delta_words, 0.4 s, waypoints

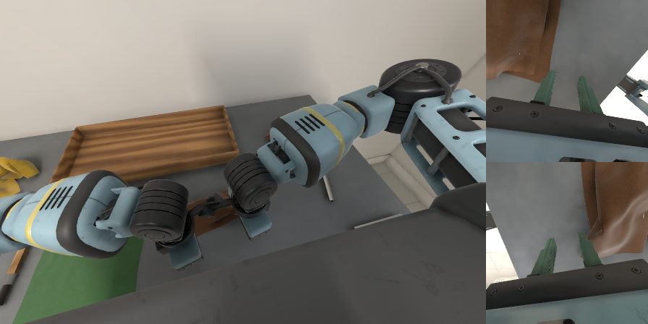R 11 465 164, 0 100 -1, -43 0 90, 37. L -120 465 110, 0 100 -1, 44 -1 -90, 36. Base. Head -14 52. Camera 499, 0 78 62, 100 0 0

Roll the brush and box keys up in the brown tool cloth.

R left 1 down 17 cw 1 L down 16 cw 1 B499500500 E502499
